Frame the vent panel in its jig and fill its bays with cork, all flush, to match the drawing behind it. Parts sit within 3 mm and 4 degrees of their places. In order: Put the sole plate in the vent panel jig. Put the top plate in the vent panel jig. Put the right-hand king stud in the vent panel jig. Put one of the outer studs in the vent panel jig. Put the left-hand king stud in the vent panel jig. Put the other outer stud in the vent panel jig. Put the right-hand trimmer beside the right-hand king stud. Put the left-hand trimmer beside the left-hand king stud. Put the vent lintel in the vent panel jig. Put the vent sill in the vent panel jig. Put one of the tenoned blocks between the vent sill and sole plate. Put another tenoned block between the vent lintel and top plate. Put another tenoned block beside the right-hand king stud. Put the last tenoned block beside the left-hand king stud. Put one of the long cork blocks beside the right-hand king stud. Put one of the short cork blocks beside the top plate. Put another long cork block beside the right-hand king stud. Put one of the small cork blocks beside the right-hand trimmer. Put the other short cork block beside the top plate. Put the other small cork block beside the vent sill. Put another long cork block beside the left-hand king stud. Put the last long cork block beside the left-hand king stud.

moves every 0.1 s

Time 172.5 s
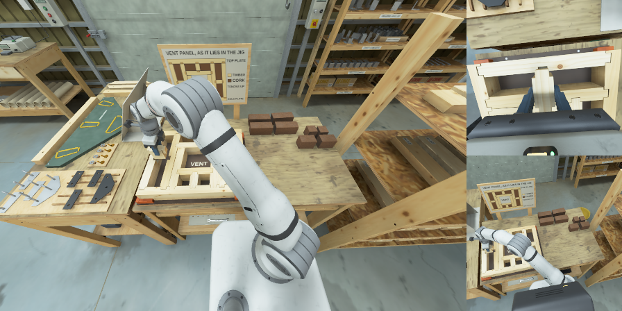C552 R407645371486599500496500600037e478546317 E498552

R500508499
R500510499
R500509500
R500508500
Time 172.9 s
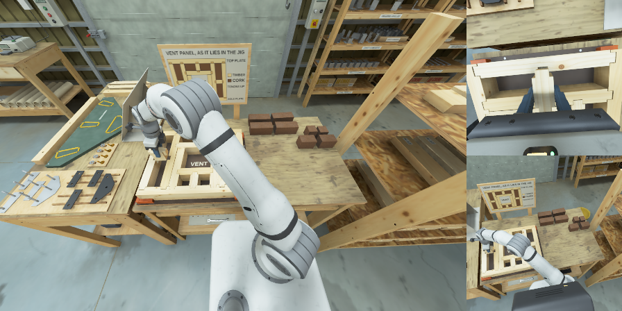C552 R407648371486599500496500600037e477547318 E498552

R500507500
R500504500
hold
hold
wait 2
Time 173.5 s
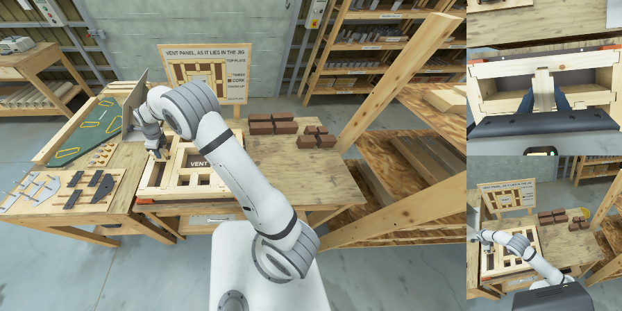C552 R407650371486599500496500600037e477548318 E498552

R501505500
R501511500
R500515500
R500514500
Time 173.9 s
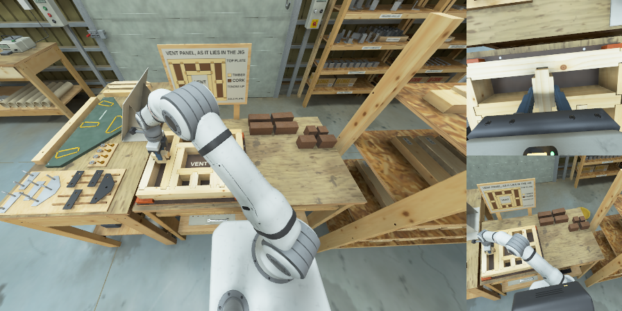C552 R407655371486599500496500600037e476550319 E498552

R500513500
R500514500500500501500
R500515500
R501515500
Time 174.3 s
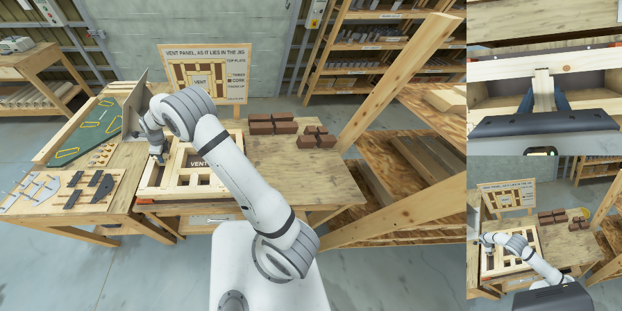C552 R407661371485599500496500600037e475552320 E498552

R500512500
R500509500500500500511
hold
R500501500
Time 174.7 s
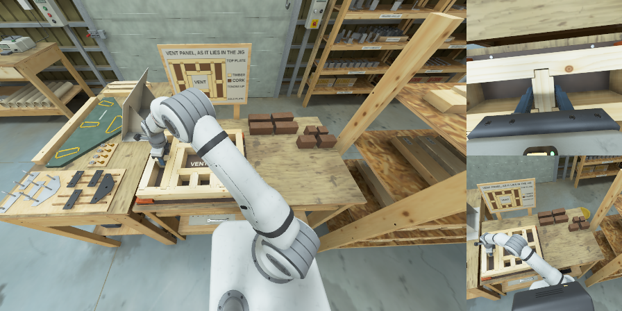C552 R407664371485599499496500600047e474554321 E498552

hold
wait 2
R500492500
R500482500500500500519
R501467500
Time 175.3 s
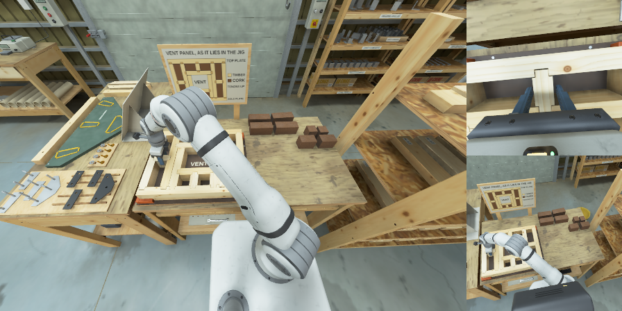C552 R407662371485599500496500600048e474552321 E498552

R505458502
R521464511500500499500
R539479520500500498500
R551494526
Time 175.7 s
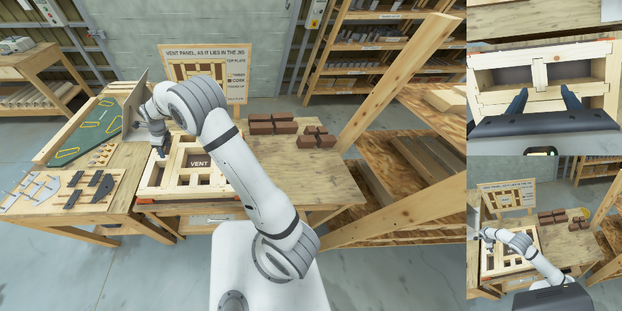C552 R414648375486599500496500600067e481545320 E498552

R553499527500499498500
R553501526
R553501526500500498500
R553501527
